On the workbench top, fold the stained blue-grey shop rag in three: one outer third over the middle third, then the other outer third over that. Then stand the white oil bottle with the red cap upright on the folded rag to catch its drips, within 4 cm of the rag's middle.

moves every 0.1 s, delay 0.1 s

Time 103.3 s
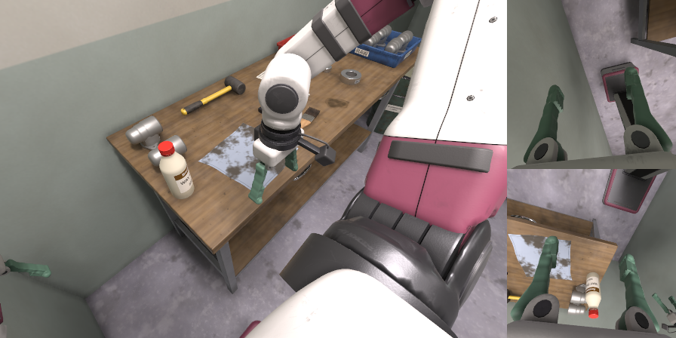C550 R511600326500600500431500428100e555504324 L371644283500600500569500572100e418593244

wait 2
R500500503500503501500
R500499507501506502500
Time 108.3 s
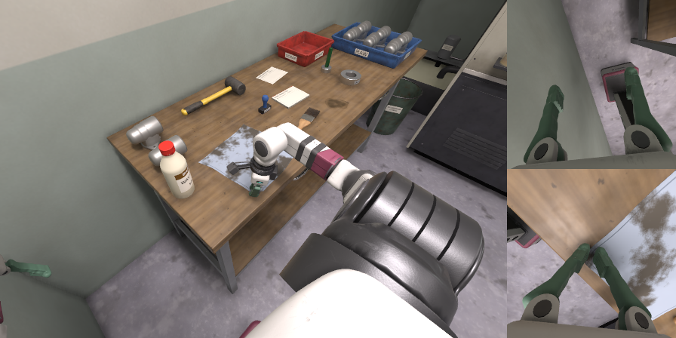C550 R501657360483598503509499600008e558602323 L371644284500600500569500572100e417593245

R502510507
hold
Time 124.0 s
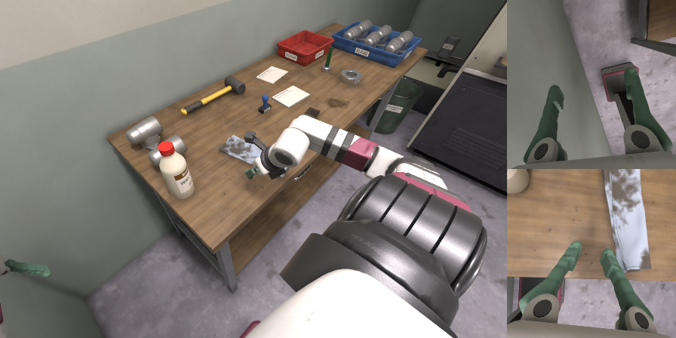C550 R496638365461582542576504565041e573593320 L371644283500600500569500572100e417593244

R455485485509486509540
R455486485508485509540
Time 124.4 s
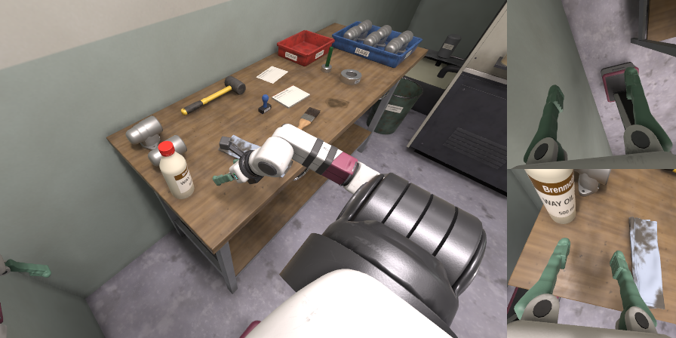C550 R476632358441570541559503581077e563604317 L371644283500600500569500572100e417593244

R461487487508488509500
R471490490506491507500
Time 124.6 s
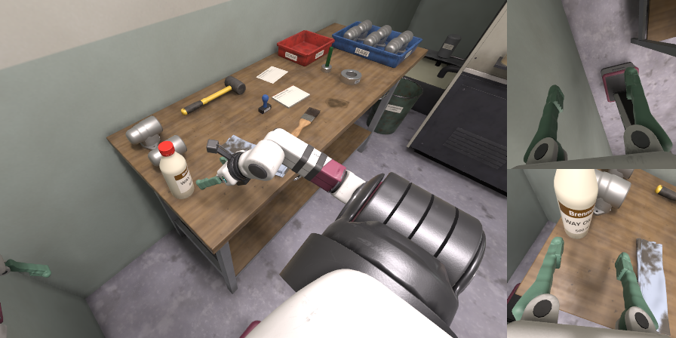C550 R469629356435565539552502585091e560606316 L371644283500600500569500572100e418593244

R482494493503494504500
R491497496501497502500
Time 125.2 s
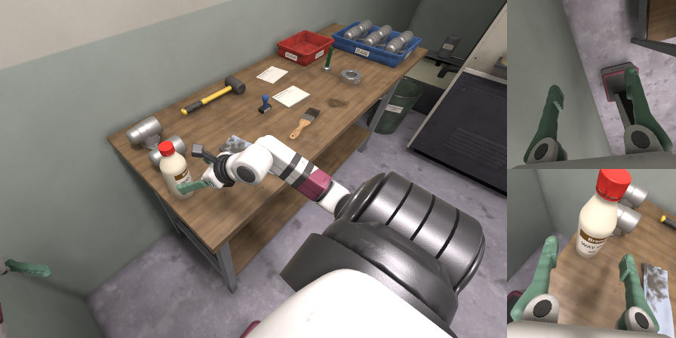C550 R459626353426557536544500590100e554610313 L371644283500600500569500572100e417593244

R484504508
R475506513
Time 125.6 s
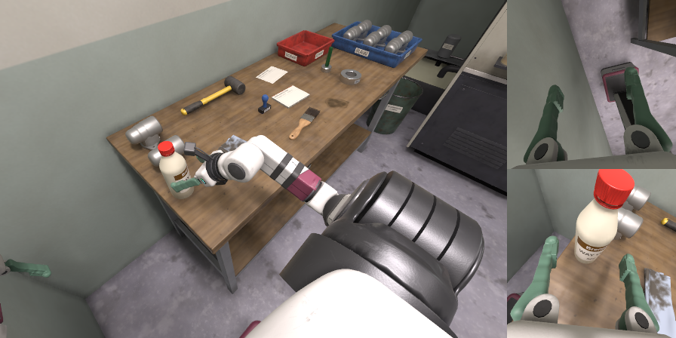C550 R451628357426557535543500590100e542613314 L371644283500600500569500572100e417593244

R475503512500500500490
R483501508
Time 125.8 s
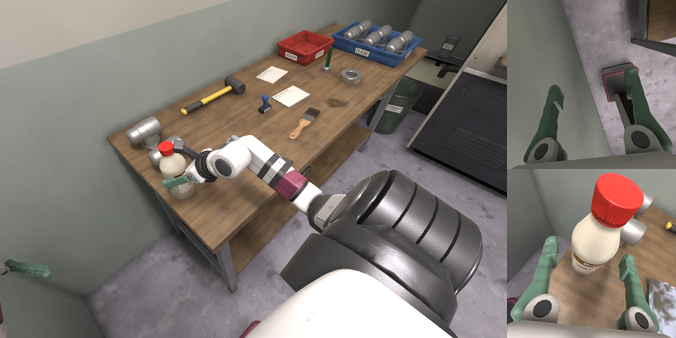C550 R444630360426558535543500590100e536613315 L371644283500600500569500572100e418593243

R490500504
R496499502
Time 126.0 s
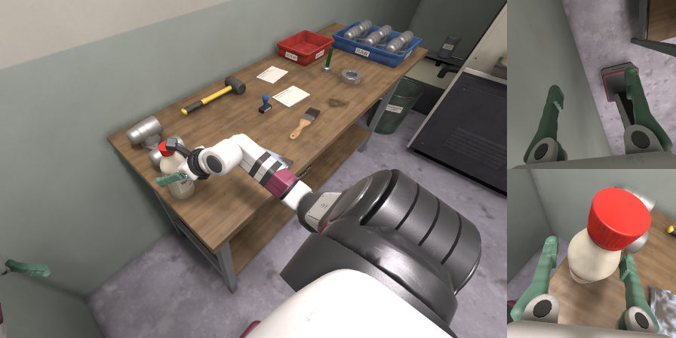C550 R442630361426558535543501590100e534613315 L371644283500600500569500572100e418593243

hold
R500500500
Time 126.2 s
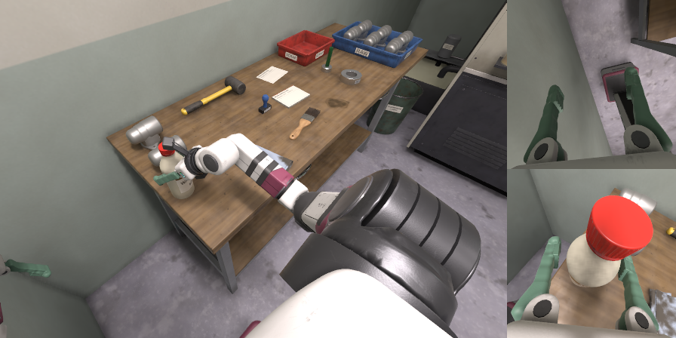C550 R440630362426557535543500590090e533613316 L371644283500600500569500572100e418593244

R500500500501500500471
hold
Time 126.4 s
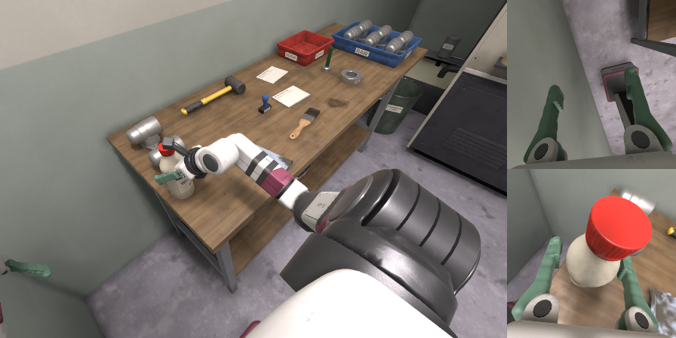C550 R440630362426557535543500590088e533613316 L371644283500600500569500572100e417593244

R500500500500500500500
hold
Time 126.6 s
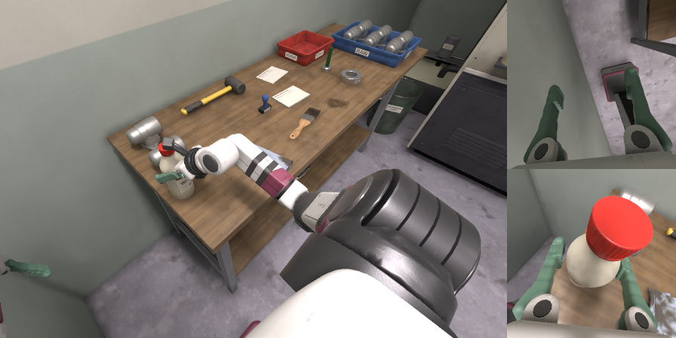C550 R440630362426557536543500590074e533613316 L371644283500600500569500572100e418593244

hold
hold
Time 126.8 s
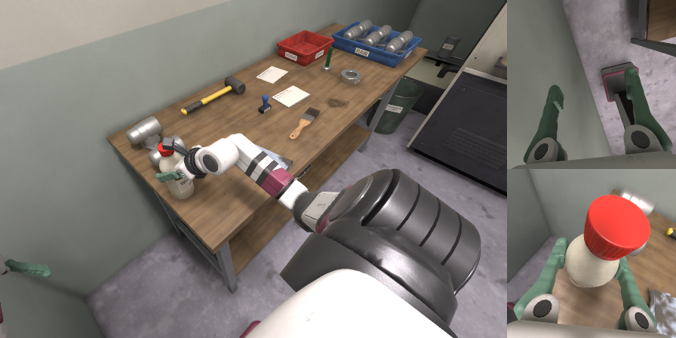C550 R440630362426557536543500590072e533613316 L371644283500600500569500572100e417593244

hold
hold
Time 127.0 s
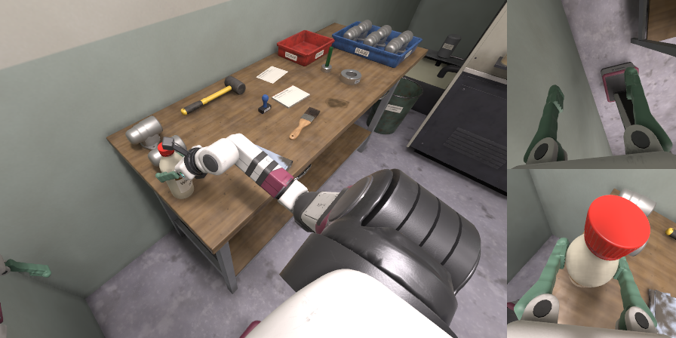C550 R440630362426557536543500590071e533613316 L371644283500600500569500572100e417593244

hold
R500496499
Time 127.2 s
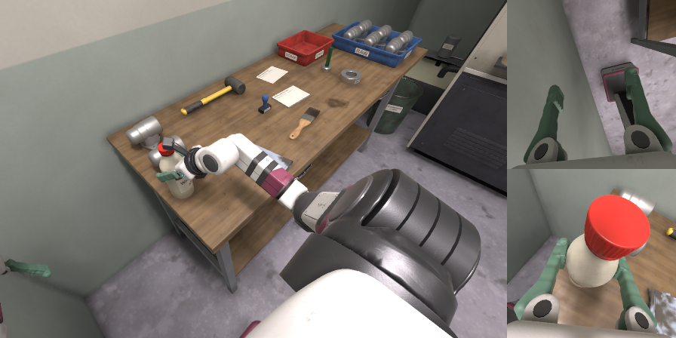C550 R440630362426557536543500590070e533613316 L371644283500600500569500572100e417593244

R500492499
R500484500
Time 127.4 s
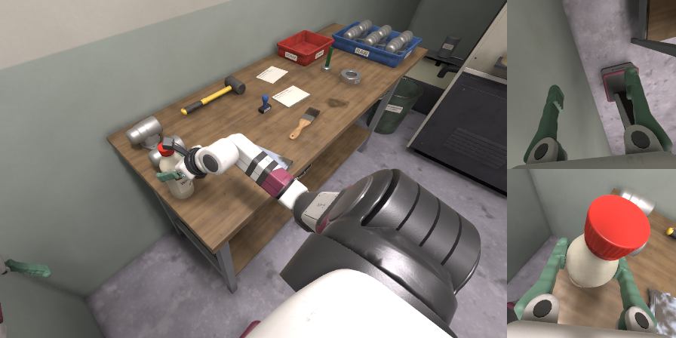C550 R440630362426558536544500590070e533613316 L371644283500600500569500572100e418593243

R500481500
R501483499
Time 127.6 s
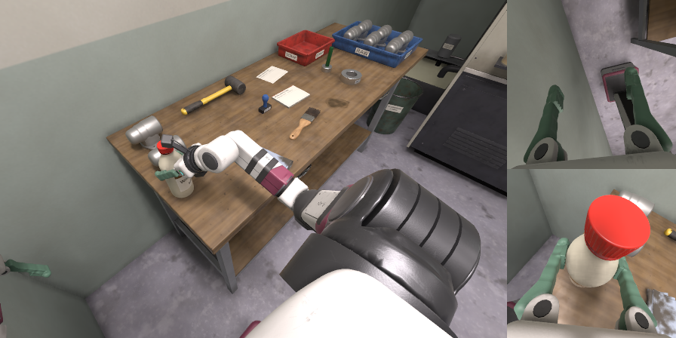C550 R440626362426557536543500590071e533611318 L371644283500600500569500572100e418593243

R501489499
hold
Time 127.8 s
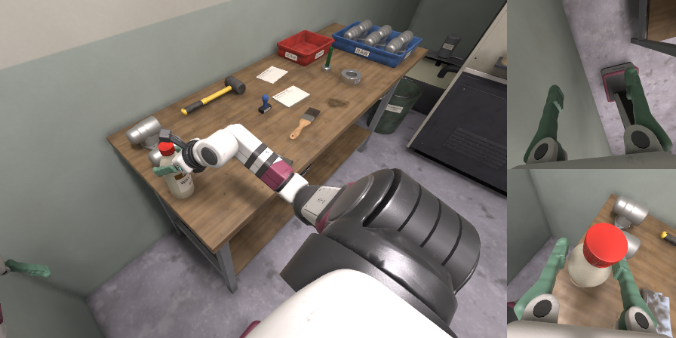C550 R440622362426557536543500590071e533610319 L371644283500600500569500572100e417593244

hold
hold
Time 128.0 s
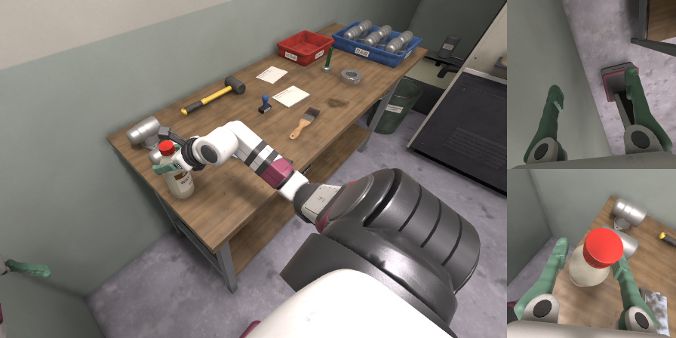C550 R440622362426557536543500590071e533610320 L371644283500600500569500572100e417593244

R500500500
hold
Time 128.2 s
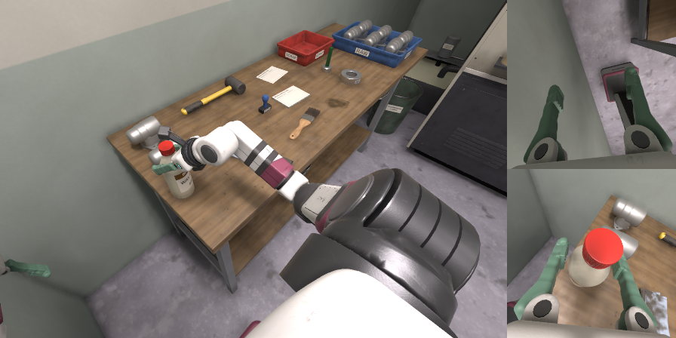C550 R440622362426557536543500590071e533610319 L371644283500600500569500572100e418593243

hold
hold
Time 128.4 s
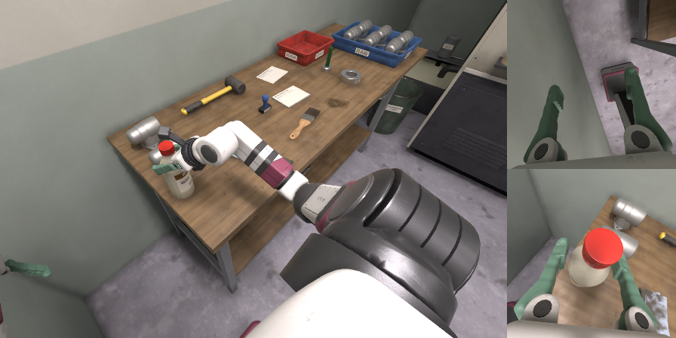C550 R440622362426557536543500590071e533610320 L371644283500600500569500572100e417593244

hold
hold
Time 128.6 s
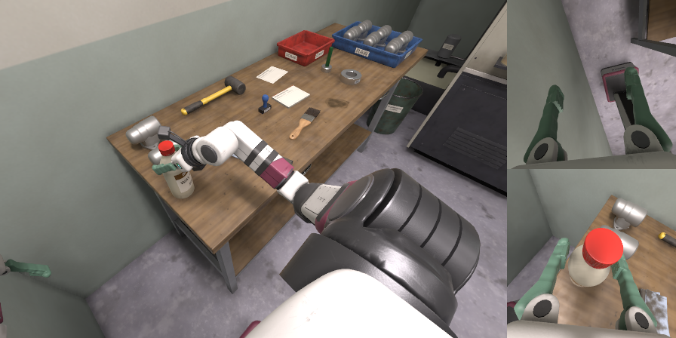C550 R440622362426557536543500590063e533610320 L371644283500600500569500572100e417593244

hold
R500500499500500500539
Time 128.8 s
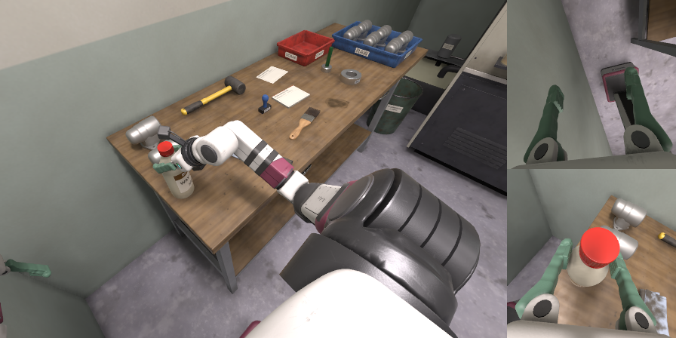C550 R440622362426557536543500590061e533610319 L371644283500600500569500572100e417593244

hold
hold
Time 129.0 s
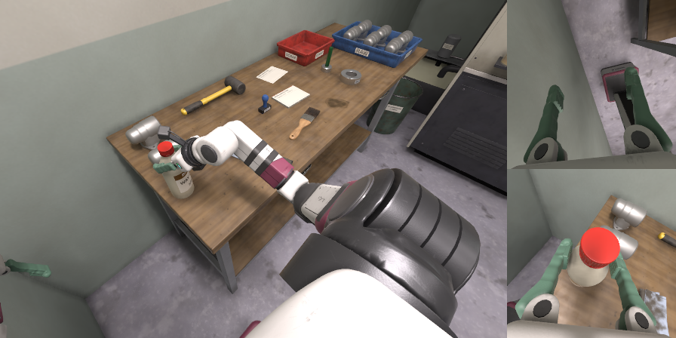C550 R440621362426557536543500590061e533610319 L371644283500600500569500572100e417593244

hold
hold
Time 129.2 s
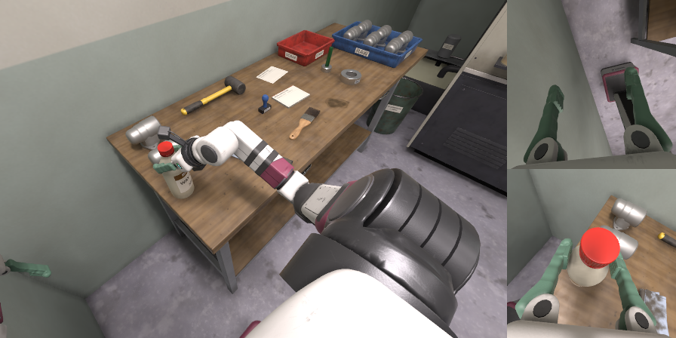C550 R440622362426557536543500590065e533610319 L371644283500600500569500572100e417593244

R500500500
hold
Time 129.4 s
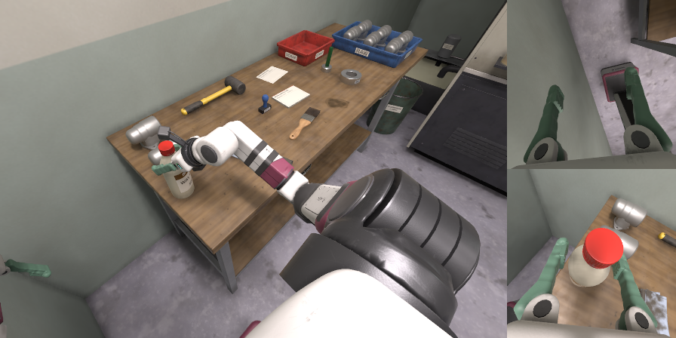C550 R440622362426557536543500590077e533610319 L371644283500600500569500572100e418593244

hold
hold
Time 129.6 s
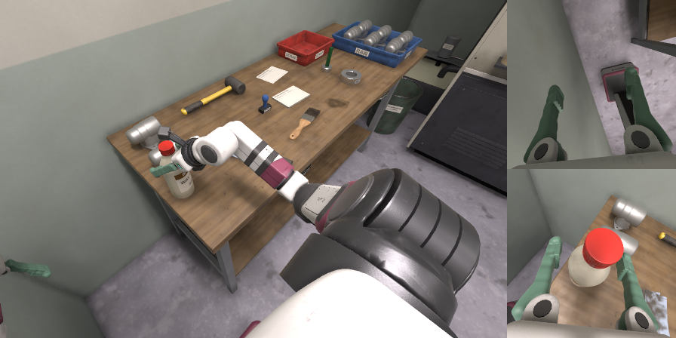C550 R440622362426557536543500590095e533610319 L371644283500600500569500572100e418593244

hold
hold
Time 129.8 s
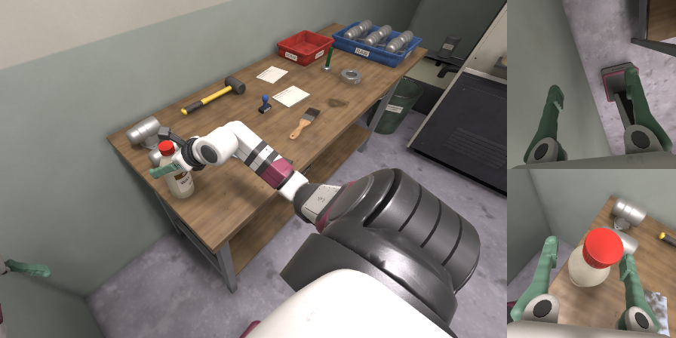C550 R440622362426557536543500590100e533610319 L371644283500600500569500572100e417593244

R500503500
R500507500
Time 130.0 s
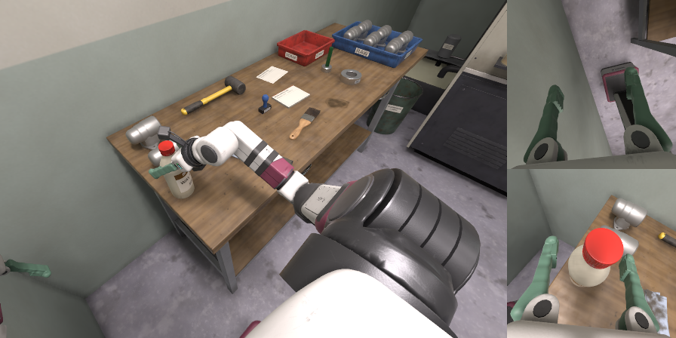C550 R440622362426557536543500590100e533610319 L371644283500600500569500572100e418593244

R500511500
R500515500500500500490
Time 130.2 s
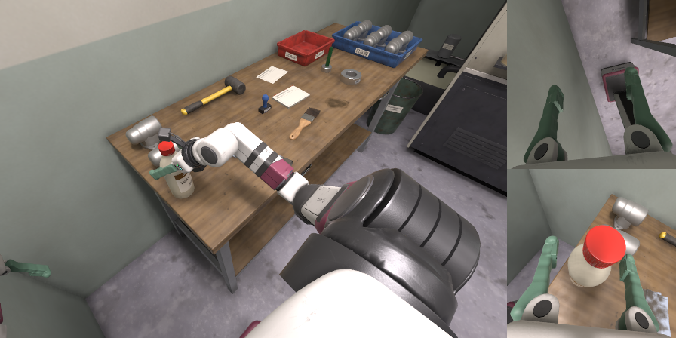C550 R440623362426557536543500590100e533611319 L371644283500600500569500572100e417593244

R500516500
R500512500
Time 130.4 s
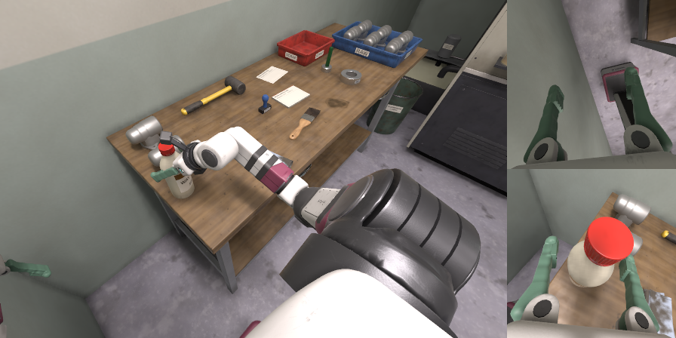C550 R440627362426557536543500590100e533612316 L371644283500600500569500572100e417593244

R500506500
hold
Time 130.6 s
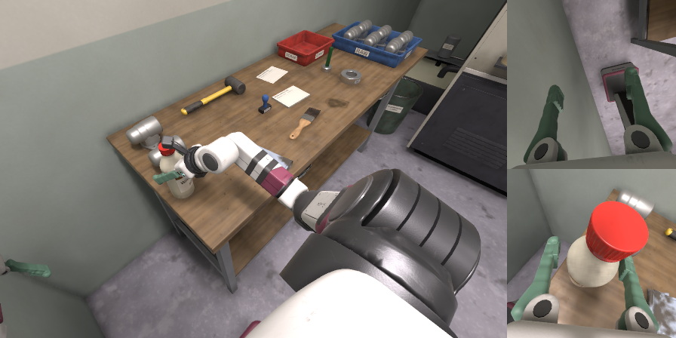C550 R440629362426557536543500590091e533613316 L371644283500600500569500572100e418593244

hold
R500500500500500500471
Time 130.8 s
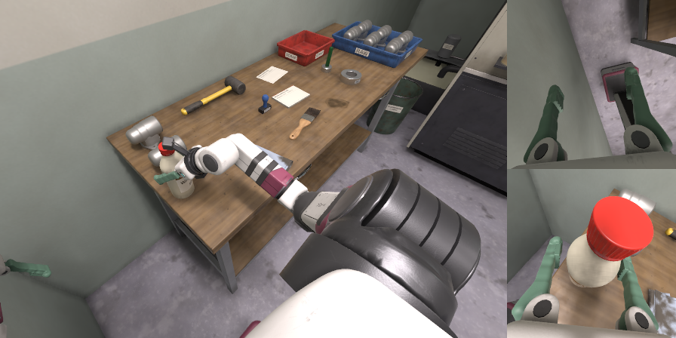C550 R440630362426557536543500590090e533613316 L371644283500600500569500572100e418593244

hold
hold
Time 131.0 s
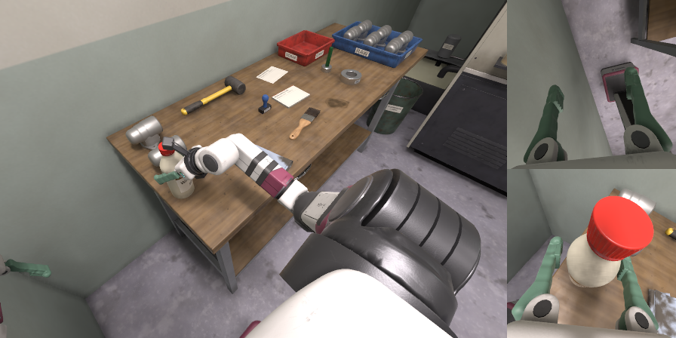C550 R440630362426557536543500590082e533613316 L371644283500600500569500572100e418593244

hold
hold
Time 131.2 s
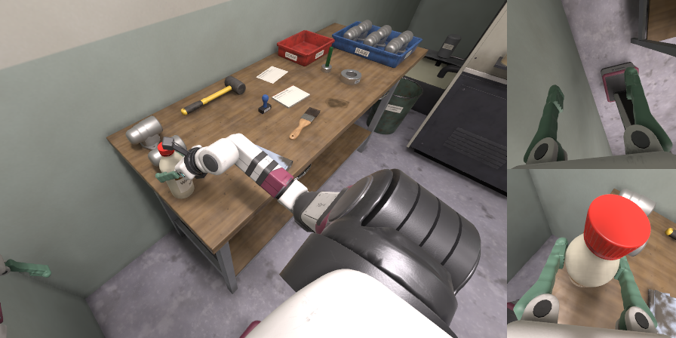C550 R440630362426557536543500590073e533613316 L371644283500600500569500572100e417593244

hold
hold
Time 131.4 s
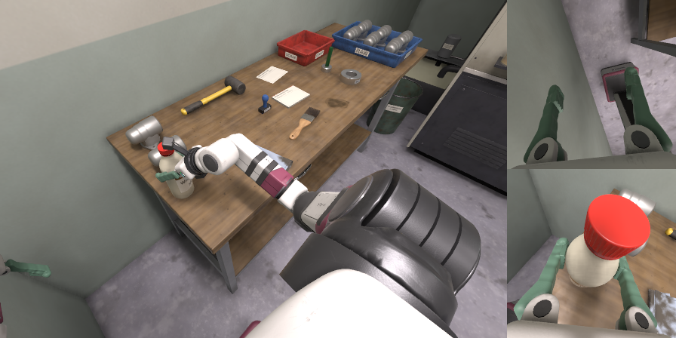C550 R440630362426557536543500590072e533613316 L371644283500600500569500572100e417593244

hold
R500499499
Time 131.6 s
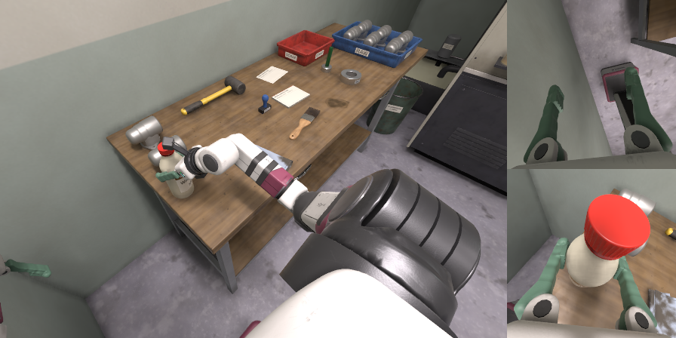C550 R440630362426557536543500590070e533613316 L371644283500600500569500572100e417593244

R500495500
R500490500
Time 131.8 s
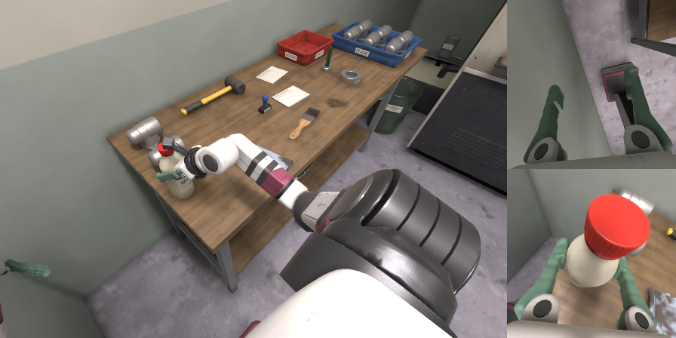C550 R440630362426557536543500590070e533613316 L371644283500600500569500572100e417593243

R500483499
R500480499
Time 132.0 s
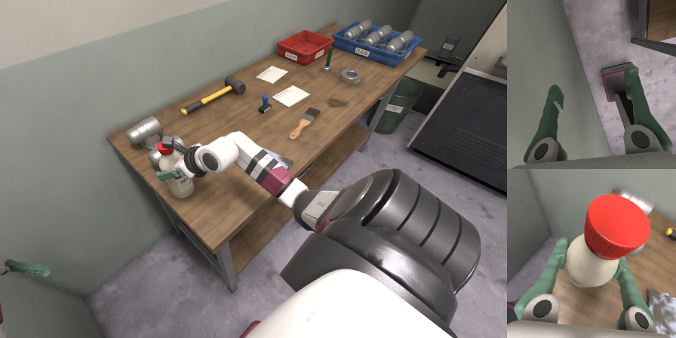C550 R440627362426558536543500590070e533611317 L371644283500600500569500572100e418593243

R500484499
R500489499
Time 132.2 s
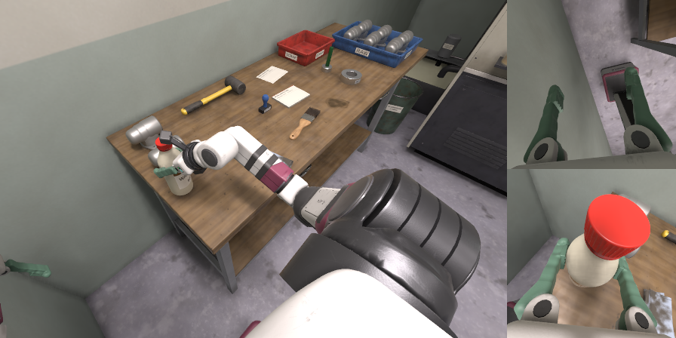C550 R440623362426557536543500590070e533610319 L371644283500600500569500572100e418593243

hold
hold
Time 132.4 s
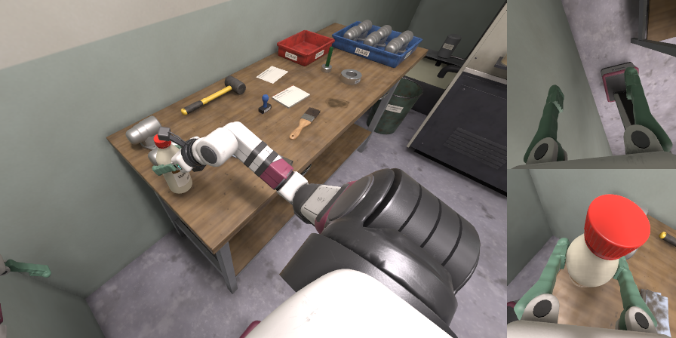C550 R440622362426557536543500590070e533610319 L371644283500600500569500572100e418593243

hold
hold
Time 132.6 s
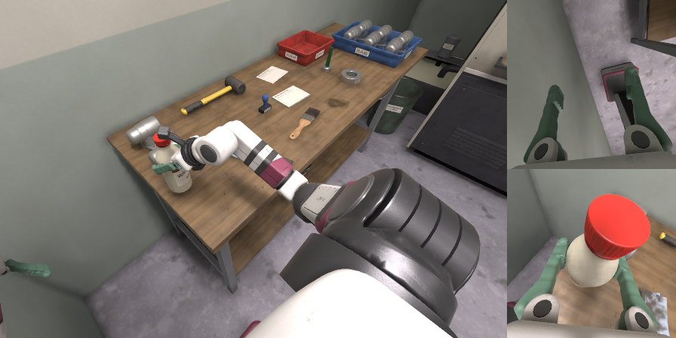C550 R440622362426557536543500590070e533610319 L371644283500600500569500572100e418593243

R501498499
hold
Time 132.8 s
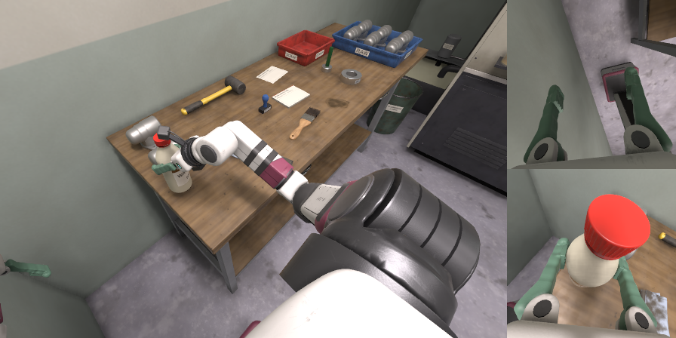C550 R440622362426557536543500590070e533610319 L371644283500600500569500572100e418593243

R505498502
R510499506
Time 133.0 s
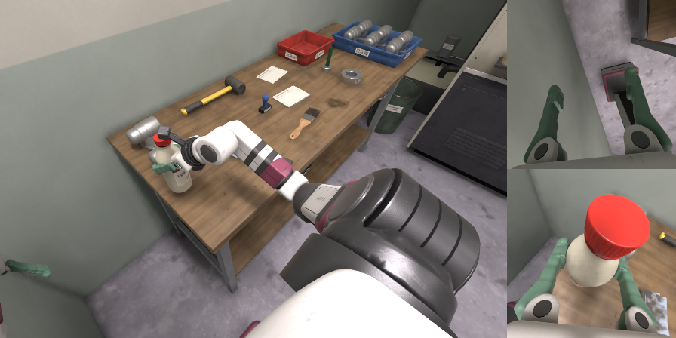C550 R440622362426557536543500590070e533610320 L371644283500600500569500572100e418593243

R520499512
R530499518
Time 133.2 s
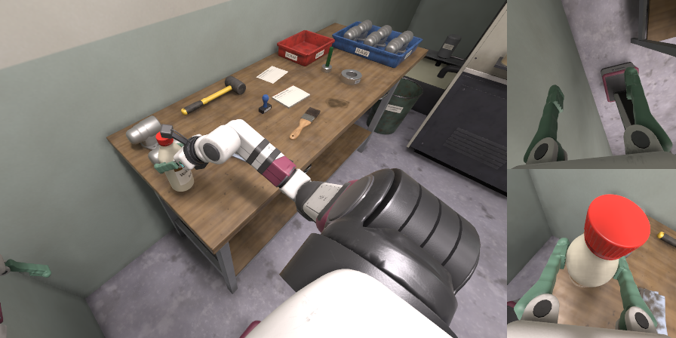C550 R442622364426557536543500590070e535609320 L371644283500600500569500572100e418593243

R536499522
R538499524
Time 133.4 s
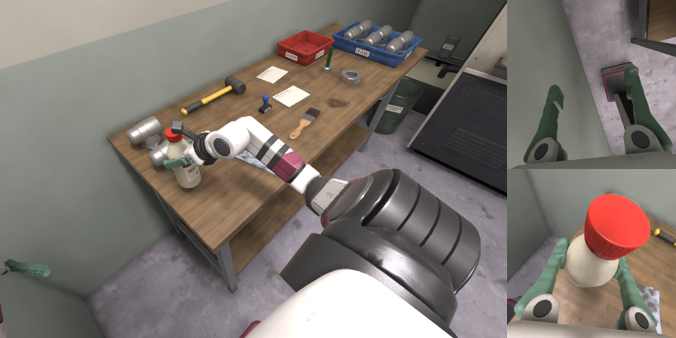C550 R451622369426557535543500590070e545605324 L371644283500600500569500572100e418593243

R538499525
R537499524
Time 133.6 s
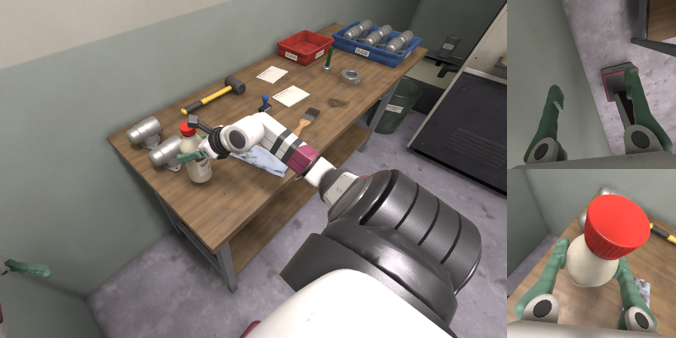C550 R459622374426557535543500590070e552601325 L371644283500600500569500572100e417593243

R537498524
R537498524
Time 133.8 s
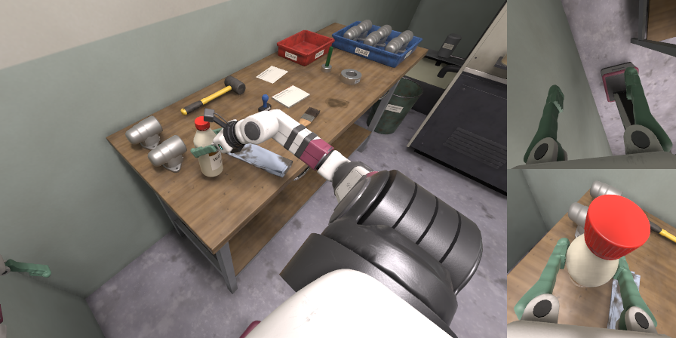C550 R467622380426557535543500590070e557597326 L371644283500600500569500572100e417593243

R538498524
R538498524
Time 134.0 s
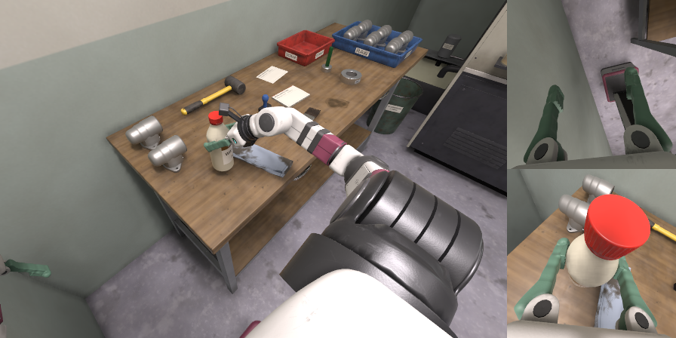C550 R474621384426557535543500590070e560595327 L371644283500600500569500572100e418593243

R537498524
R537499524
